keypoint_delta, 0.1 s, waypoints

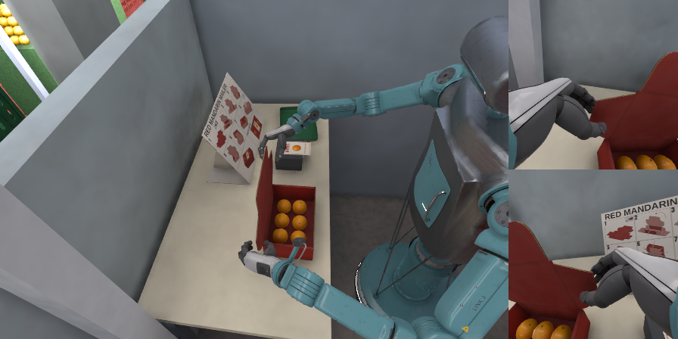R -18 782 755, -24 57 -78, -96 0 29, 30, tips 15 24 125, 21 70 125, 4 69 125. L -67 784 419, -5 57 82, 100 0 6, 31, tips 15 -24 124, 21 -70 125, 5 -70 125. Base. Camera 952, -7 74 67, 100 10 0

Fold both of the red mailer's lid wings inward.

R500500500486500505515500496t500508500i500492500m500492500 L500500500489500498511500500t500495500i501505500m499508500 B500500500
